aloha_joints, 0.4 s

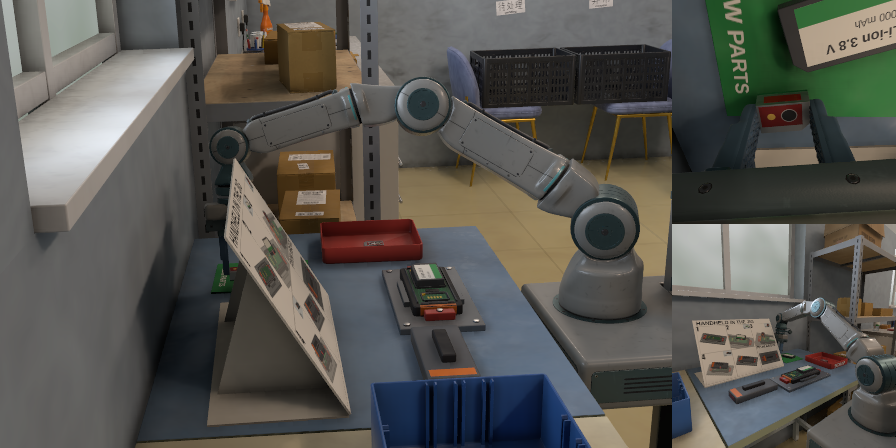R joints 21 53 20 55 -7 76 -100, 712 -94 861, -1 17 -98, -100 -7 0, 39. Torso joints 392. Base. Camera 646 1450 1432, -7 -95 -31, -100 8 -3
[0.359, 0.925, 0.354, 0.968, -0.114, 1.319, -1.746, 0.35, 0.392, 0.000, 0.000, 0.000]

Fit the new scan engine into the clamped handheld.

[0.403, 0.651, 0.295, 1.327, -0.001, 1.151, -1.365, 0.00, 0.392, 0.000, 0.000, 0.000]
